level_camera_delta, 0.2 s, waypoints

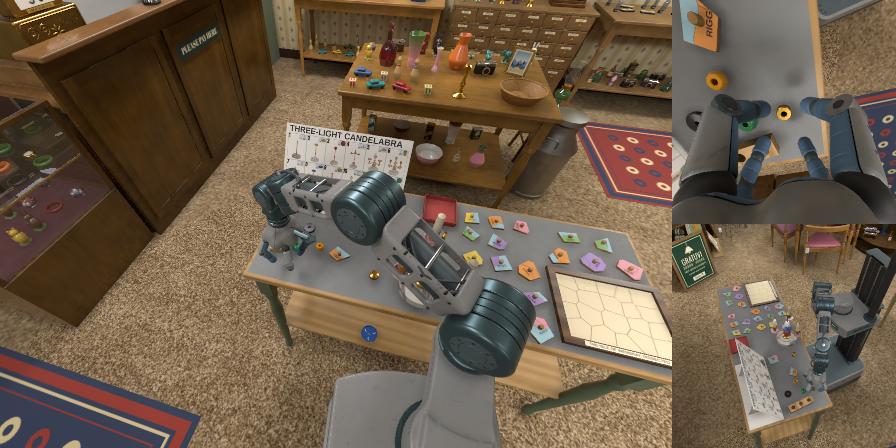R -147 732 494, 0 100 0, -96 0 -29, 61, tips 0 -37 157, 42 0 160, 0 43 160, -41 0 160. Base. Head 8 50. Camera 788, 0 77 64, 100 0 0

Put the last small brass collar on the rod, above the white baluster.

R499500500500500500494t500500500i495500497m500494498r504500498 B500500500 E495500
